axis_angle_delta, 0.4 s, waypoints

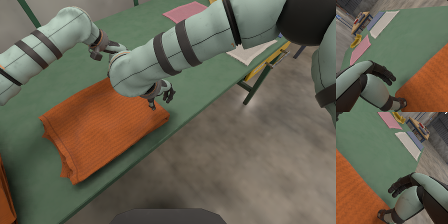R 480 26 883, -6 6 -100, 70 -71 -9, 39, tips 13 14 104, 18 65 105, 3 65 106. L 639 168 883, -6 6 -100, -67 74 9, 39, tips 13 -13 105, 18 -65 106, 4 -65 105. Base. Head 0 45. Camera 176 1 1291, 55 0 -83, 0 -100 0

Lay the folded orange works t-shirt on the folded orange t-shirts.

right position: 0.0 -0.6 -3.9; rotation: 0.32 0.22 0.92 2.5; gripper: 3.9; thumb: 0.0 0.0 0.0; index: 0.0 0.0 0.0; middle: 0.0 0.0 0.0
left position: 0.1 -0.8 -3.8; rotation: 0.76 0.25 -0.61 1.3; gripper: 3.9; thumb: 0.0 0.0 0.0; index: 0.0 0.0 0.0; middle: 0.0 0.0 0.1
base: 0.0 0.0 0.0
head: 0.0 0.2
